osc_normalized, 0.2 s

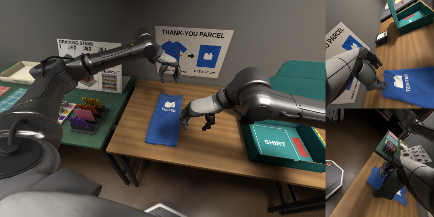R 447 28 1002, 0 0 -100, -18 98 0, 51, tips 13 17 134, 25 84 135, 7 84 135, -11 85 131. L 688 219 1003, 0 0 -100, -64 76 0, 51, tips 13 -17 134, 25 -85 135, 7 -85 135, -12 -85 131. Base. Head 22 48. Camera 128 31 1437, 62 25 -75, 37 -93 0

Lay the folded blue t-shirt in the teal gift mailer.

[0.000, 0.000, 0.000, 0.000, 0.000, 0.000, 0.02, 0.000, 0.000, 0.000, 0.000, 0.000, 0.000, 0.000, 0.000, 0.000, 0.000, 0.000, 0.000, 0.000, 0.000, 0.000, 0.000, 0.000, 0.000, 0.00, 0.000, 0.000, 0.000, 0.000, 0.000, 0.000, 0.000, 0.000, 0.000, 0.000, 0.000, 0.000, -0.021, -0.330, 0.149, 0.000, 0.000]
